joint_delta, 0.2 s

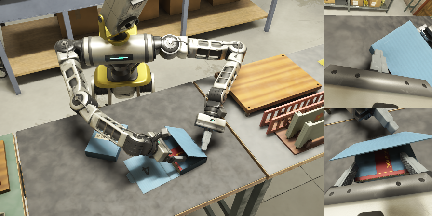R joints 79 -12 -67 33 -66 79 -76, 486 192 846, -34 73 -59, 91 42 0, 109. L joints 55 85 -62 119 -109 32 30, 497 305 850, 75 -34 -57, -28 -94 19, 0. Torso joints 254. Base. Camera 1224 46 1804, -70 9 -70, 11 99 2

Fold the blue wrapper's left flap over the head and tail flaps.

R494494490488488496491501 L515471504477538554406500 B500500500
